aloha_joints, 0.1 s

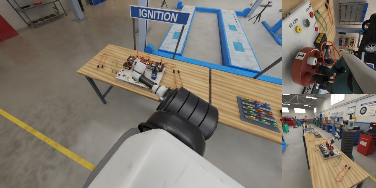R joints 7 38 79 -10 -47 -4, 472 -624 161, 0 -77 -64, 100 0 0, 0, tips 14 37 123, 16 55 125, 6 44 67, -10 40 59, -21 40 53. Torso joints 445. Base. Head -52 55. Camera 35 -62 736, 35 -45 -82, -79 -61 0
[0.125, 0.669, 1.387, -0.172, -0.825, -0.071, 0.00, 0.014, 0.037, 0.123, 0.016, 0.055, 0.125, 0.006, 0.044, 0.067, -0.010, 0.040, 0.059, -0.021, 0.040, 0.053, 0.445, 0.000, 0.000, 0.000, -0.913, 0.961]

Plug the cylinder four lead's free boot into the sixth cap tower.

[0.125, 0.668, 1.385, -0.170, -0.825, -0.072, 0.01, 0.018, 0.061, 0.113, 0.021, 0.029, 0.112, 0.006, 0.044, 0.064, -0.010, 0.041, 0.057, -0.021, 0.041, 0.051, 0.445, 0.000, 0.000, 0.000, -0.912, 0.961]
